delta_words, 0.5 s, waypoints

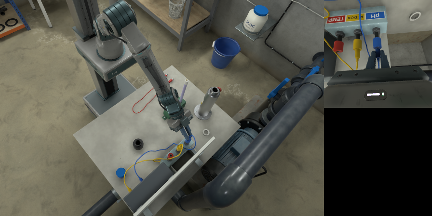R 191 906 331, 49 70 -52, 73 0 68, 12. Base. Camera 1867, 7 88 46, 100 -7 0

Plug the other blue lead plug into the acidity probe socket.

R down 5 tipaway 0 close 12 B500500500
